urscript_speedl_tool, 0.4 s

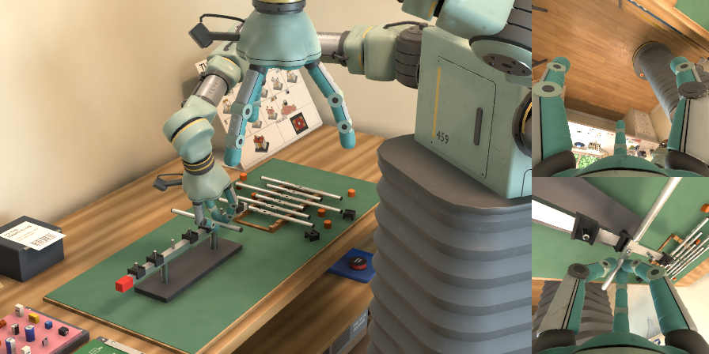R -88 795 1600, 21 92 32, 50 -38 78, 7, tips 0 -15 147, 8 6 147, -7 7 147. L 17 371 975, 0 100 0, -38 0 92, 142, tips 0 82 147, 71 -41 147, -71 -41 147. Base. Camera 906, 0 40 92, 100 -1 0

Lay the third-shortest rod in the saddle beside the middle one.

speedl(in_tool([-0.002, -0.004, 0.014, 0.00, 0.00, 0.00]), a=5) # right
rq_move(255) # right
set_thumb([0.000, 0.000, 0.000]) # right
set_index([0.000, 0.000, 0.000]) # right
set_middle([0.000, 0.000, 0.000]) # right
speedl(in_tool([0.000, 0.000, 0.000, 0.00, 0.00, 0.00]), a=5) # left
rq_move(0) # left
set_thumb([0.000, 0.000, 0.000]) # left
set_index([0.000, 0.000, 0.000]) # left
set_middle([0.000, 0.000, 0.000]) # left
set_base([0.000, 0.000, 0.000])
